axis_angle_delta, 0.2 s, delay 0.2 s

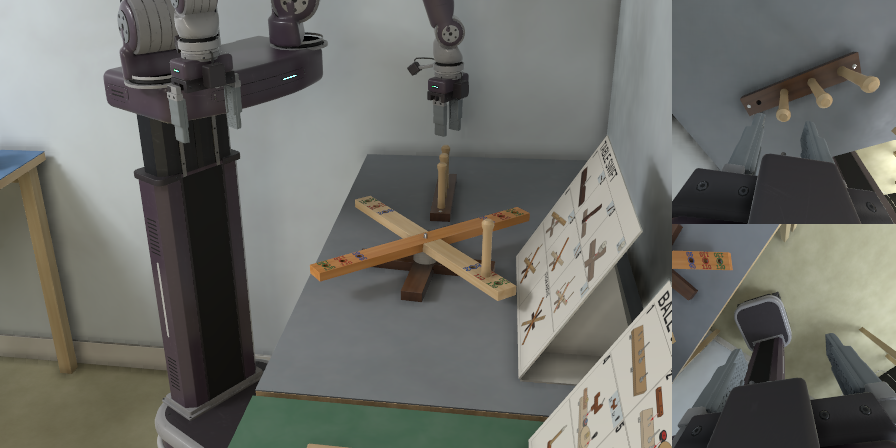R 291 -251 337, 0 0 -100, -10 -99 0, 94. L 312 412 172, 0 1 -100, 0 -100 -1, 44. Base. Camera 1362 -1038 739, -64 65 -41, 72 69 -4

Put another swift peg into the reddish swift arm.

right position: 0.0 0.0 0.0
left position: -0.3 0.0 -2.8
base: 0.0 0.0 0.0
